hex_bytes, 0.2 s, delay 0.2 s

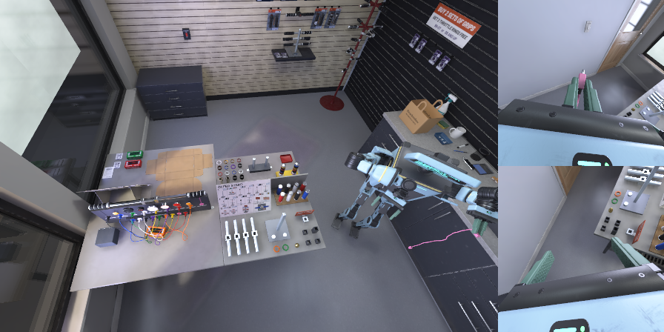R 846 1164 492, -47 75 -46, -69 1 72, 108. L 1156 989 312, -42 44 -79, -88 -1 47, 12. Base. Camera 1642, 3 82 57, 100 -3 0

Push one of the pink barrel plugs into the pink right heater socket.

80080080080080080003B800800800800800800FF385884E7D2
